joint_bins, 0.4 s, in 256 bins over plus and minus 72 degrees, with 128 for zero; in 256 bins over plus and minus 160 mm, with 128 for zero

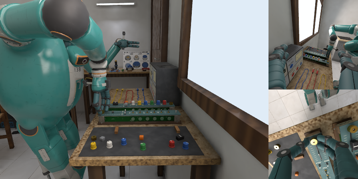R joints 81 60 -90 137 -108 74 -156, 275 -152 57, 1 0 -100, 28 96 0, 19, tips 0 -19 145, 12 18 146, -12 18 147. L joints 19 38 37 111 -60 91 -128, 368 293 339, 29 -96 -7, -96 -29 4, 126, tips 0 75 145, 12 -74 147, -12 -74 147. Torso joints 486. Base. Camera 425 -809 314, -1 97 -25, 100 1 -2

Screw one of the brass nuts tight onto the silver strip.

128 128 128 128 128 128 127 34 128 130 128 128 127 128 128 126 128 128 128 128 128 128 128 128 255 128 128 128 128 128 128 128 128 128 128 128 128 128
